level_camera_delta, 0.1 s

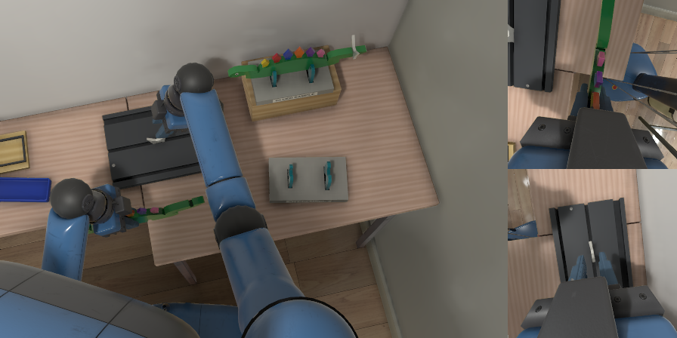R -205 1239 515, -42 91 -6, -25 -5 97, 26. L -262 1234 296, 28 96 6, 22 0 -98, 19. Base. Camera 1336, 1 95 32, 100 -1 0

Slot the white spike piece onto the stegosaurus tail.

R496515503496500500500 L500499500500500500481 B500500500
